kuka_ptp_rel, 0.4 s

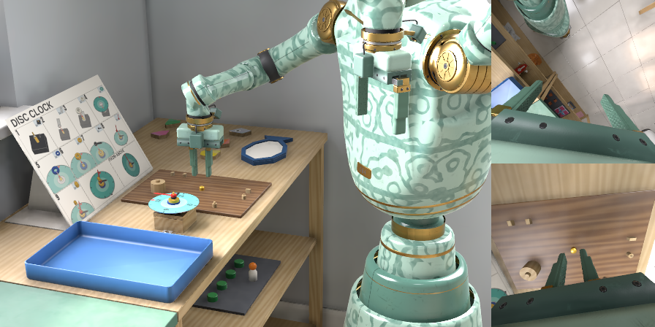R joints 26 60 -29 111 95 -110 14, 410 -374 59, 1 0 -100, -81 59 -1, 26. L joints 17 141 2 126 163 -85 49, 335 339 394, 0 0 -100, 0 100 0, 110. Torso joints 291. Base. Camera 1063 1480 825, -36 -86 -36, -92 40 -3

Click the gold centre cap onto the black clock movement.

R: PTP_REL {A1 -0.26, A2 -1.58, A3 -0.48, A4 -1.60, A5 -2.04, A6 0.89, A7 -1.16}
